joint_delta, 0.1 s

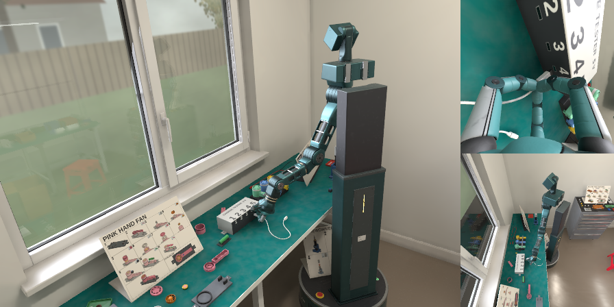R joints -105 25 55 -2 -53 115, 38 496 806, 56 26 -79, 81 -38 45, 0, tips 0 -9 137, 5 3 135, -9 5 137. Torso joints 764. Base. Camera -1454 923 1803, 91 -19 -37, -24 -97 -10

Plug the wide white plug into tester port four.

R503513478497503498499t500510493i491495492m512493490 B500500500
